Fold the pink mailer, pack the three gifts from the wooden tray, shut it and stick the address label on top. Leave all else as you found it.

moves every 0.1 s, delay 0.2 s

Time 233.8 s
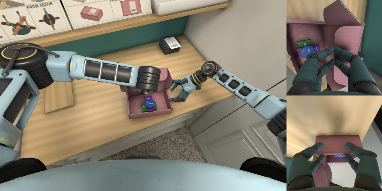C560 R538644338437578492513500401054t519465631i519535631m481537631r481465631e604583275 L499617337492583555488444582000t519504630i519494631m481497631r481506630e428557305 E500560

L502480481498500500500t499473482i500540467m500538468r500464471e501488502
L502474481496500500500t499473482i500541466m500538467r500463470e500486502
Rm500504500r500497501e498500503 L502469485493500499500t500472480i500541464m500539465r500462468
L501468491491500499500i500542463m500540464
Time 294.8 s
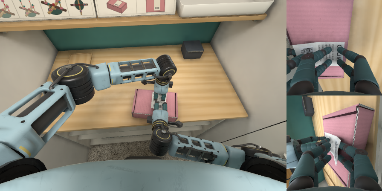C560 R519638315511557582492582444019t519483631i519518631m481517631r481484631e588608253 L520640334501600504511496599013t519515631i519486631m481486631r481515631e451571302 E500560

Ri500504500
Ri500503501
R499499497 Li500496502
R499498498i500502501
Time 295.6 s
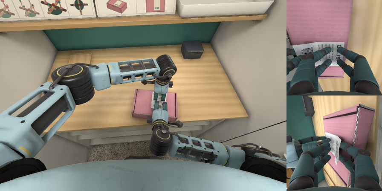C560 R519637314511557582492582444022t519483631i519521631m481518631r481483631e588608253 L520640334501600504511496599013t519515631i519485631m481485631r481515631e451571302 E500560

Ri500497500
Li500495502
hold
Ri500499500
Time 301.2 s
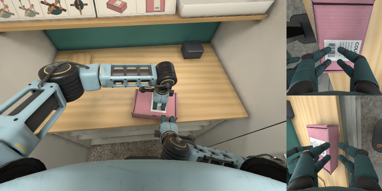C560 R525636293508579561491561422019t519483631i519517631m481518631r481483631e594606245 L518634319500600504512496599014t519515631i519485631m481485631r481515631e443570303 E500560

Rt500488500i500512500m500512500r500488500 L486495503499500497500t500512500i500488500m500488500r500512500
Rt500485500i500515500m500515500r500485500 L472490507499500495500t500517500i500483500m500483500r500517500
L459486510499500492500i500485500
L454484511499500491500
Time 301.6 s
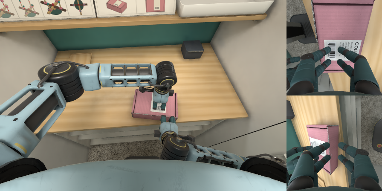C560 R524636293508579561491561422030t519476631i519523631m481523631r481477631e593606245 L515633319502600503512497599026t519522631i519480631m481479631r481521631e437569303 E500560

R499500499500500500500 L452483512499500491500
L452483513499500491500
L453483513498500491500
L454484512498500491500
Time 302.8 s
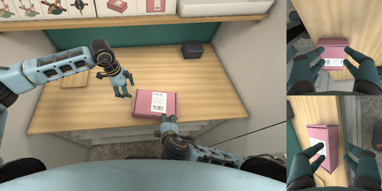C560 R525636293507579561491561421049t519468631i519532631m481533631r481468631e594606245 L481621329526597500511497599048t519532631i519468631m481468631r481532631e401565291 E500560

hold
hold
R500499498
hold
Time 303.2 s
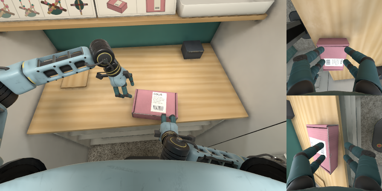C560 R525636293508579561491561421049t519468631i519532631m481533631r481468631e594606245 L481621329526597500511497599048t519532631i519468631m481468631r481532631e401565291 E500560

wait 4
R501500499
hold
hold
hold
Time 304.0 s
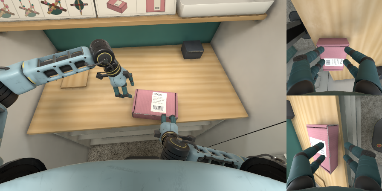C560 R525636293508579561491561421049t519468631i519532631m481533631r481468631e594606244 L481621329526597500511497599048t519532631i519468631m481468631r481532631e401565291 E500560

hold
hold
hold
hold
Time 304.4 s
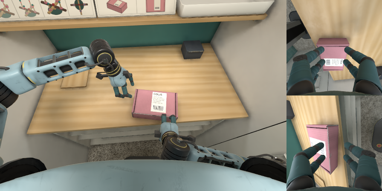C560 R525636293508579561491561421049t519468631i519532631m481533631r481468631e594606244 L481621329526597500511497599048t519532631i519468631m481468631r481532631e401565291 E500560

hold
hold
hold
hold
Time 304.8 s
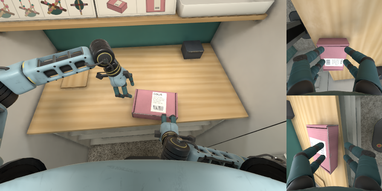C560 R525636293508579561491561421049t519468631i519532631m481533631r481468631e594606244 L481621329526597500511497599048t519532631i519468631m481468631r481532631e401565291 E500560

done
